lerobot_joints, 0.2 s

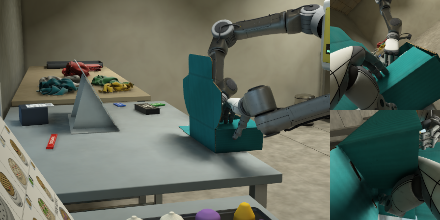R joints 71 51 -115 95 -53 -25 87, 637 -104 800, 72 1 -69, 8 99 9, 0, tips 19 49 130, 24 64 134, 7 62 133, -11 63 131. L joints 46 50 -65 73 -32 53 76, 616 130 863, 5 -51 -86, 2 86 -51, 61, tips 12 -13 134, 25 -91 136, 6 -89 135, -12 -91 131. Torso joints 722. Base. Camera 1225 1448 1182, -27 -95 -18, -96 27 0
{"right_j1.pos": 70.5, "right_j2.pos": 50.8, "right_j3.pos": -114.6, "right_j4.pos": 95.3, "right_j5.pos": -53.0, "right_j6.pos": -25.3, "right_j7.pos": 87.2, "right_grip.pos": 0, "right_thumb_x.pos": 18.7, "right_thumb_y.pos": 49.3, "right_thumb_z.pos": 129.8, "right_index_x.pos": 23.6, "right_index_y.pos": 63.7, "right_index_z.pos": 133.7, "right_middle_x.pos": 6.7, "right_middle_y.pos": 61.5, "right_middle_z.pos": 132.6, "right_ring_x.pos": -10.9, "right_ring_y.pos": 62.7, "right_ring_z.pos": 131.3, "left_j1.pos": 45.7, "left_j2.pos": 50.2, "left_j3.pos": -64.6, "left_j4.pos": 73.0, "left_j5.pos": -31.9, "left_j6.pos": 53.0, "left_j7.pos": 76.2, "left_grip.pos": 59, "left_thumb_x.pos": 12.4, "left_thumb_y.pos": -12.9, "left_thumb_z.pos": 134.1, "left_index_x.pos": 25.0, "left_index_y.pos": -90.7, "left_index_z.pos": 135.6, "left_middle_x.pos": 6.2, "left_middle_y.pos": -89.1, "left_middle_z.pos": 135.1, "left_ring_x.pos": -11.8, "left_ring_y.pos": -90.6, "left_ring_z.pos": 131.3, "t1.pos": 722.5, "forward.pos": 0.0, "left.pos": 0.0, "turn_left.pos": 0.0}

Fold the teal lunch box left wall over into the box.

{"right_j1.pos": 69.3, "right_j2.pos": 50.0, "right_j3.pos": -114.4, "right_j4.pos": 93.8, "right_j5.pos": -54.5, "right_j6.pos": -25.7, "right_j7.pos": 87.3, "right_grip.pos": 0, "right_thumb_x.pos": 19.8, "right_thumb_y.pos": 65.3, "right_thumb_z.pos": 122.5, "right_index_x.pos": 22.4, "right_index_y.pos": 51.6, "right_index_z.pos": 129.5, "right_middle_x.pos": 6.6, "right_middle_y.pos": 59.7, "right_middle_z.pos": 131.6, "right_ring_x.pos": -11.0, "right_ring_y.pos": 62.6, "right_ring_z.pos": 131.3, "left_j1.pos": 50.7, "left_j2.pos": 52.0, "left_j3.pos": -69.9, "left_j4.pos": 76.5, "left_j5.pos": -39.3, "left_j6.pos": 46.8, "left_j7.pos": 82.6, "left_grip.pos": 41, "left_thumb_x.pos": 13.4, "left_thumb_y.pos": -29.0, "left_thumb_z.pos": 132.1, "left_index_x.pos": 24.0, "left_index_y.pos": -82.7, "left_index_z.pos": 134.6, "left_middle_x.pos": 6.2, "left_middle_y.pos": -85.1, "left_middle_z.pos": 134.1, "left_ring_x.pos": -11.8, "left_ring_y.pos": -88.1, "left_ring_z.pos": 131.3, "t1.pos": 721.4, "forward.pos": 0.2, "left.pos": 0.0, "turn_left.pos": 0.0}
